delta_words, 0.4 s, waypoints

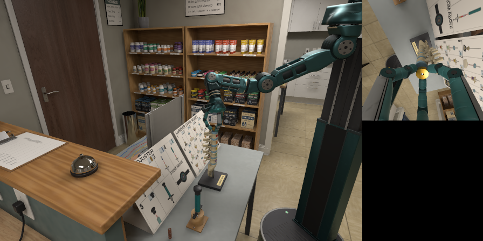R 161 450 1010, 0 100 0, -25 0 97, 27, tips 0 -22 152, 18 10 152, -19 11 152. Base. Camera 780, -1 37 93, 100 3 0

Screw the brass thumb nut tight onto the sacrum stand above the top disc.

R right 0 cw 19 close 20t500512495i486492494m516491493 B500500500
